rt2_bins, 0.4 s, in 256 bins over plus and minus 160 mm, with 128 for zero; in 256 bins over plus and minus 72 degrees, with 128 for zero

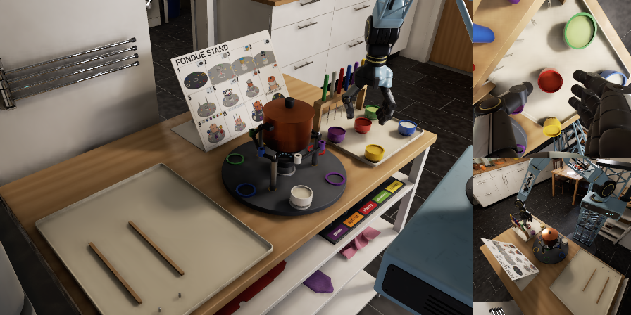R 549 -538 73, -2 -2 -100, -82 -58 2, 74, tips 0 -49 176, 30 47 178, 0 48 178, -30 47 179. Camera 71 637 727, 55 -61 -57, -74 -67 0

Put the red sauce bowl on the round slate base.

0 131 128 119 128 128 128 131 128 128 128 128 128 128 128 128 128 128 128 128
